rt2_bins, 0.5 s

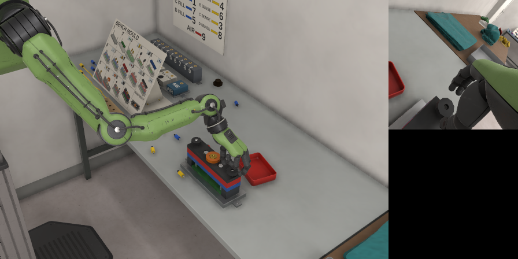R 517 -527 145, -1 0 -100, 28 -96 -1, 51, tips 15 14 124, 24 80 126, 6 80 125, -10 40 66. Base. Camera -231 -1293 1085, 49 63 -60, 80 -60 2

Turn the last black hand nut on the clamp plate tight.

0 128 128 114 128 128 135 120 128 128 128 128 128 128 128 128 128 128 128 128 128 128 128
